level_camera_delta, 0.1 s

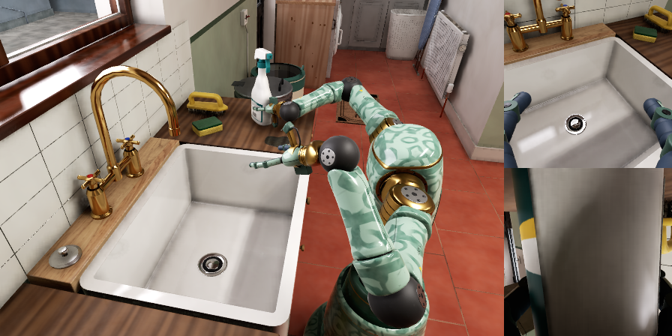R 36 562 1217, -51 25 82, -85 0 -52, 50, tips 0 -30 96, 0 31 97. L 33 394 612, -66 41 63, 69 -1 72, 76, tips 0 44 97, 0 -43 97. Camera 1523, 0 57 82, 100 0 0

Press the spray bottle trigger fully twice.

R492501509500512501485t500529492i500458481 L499500491499498500501t500501499i500499500
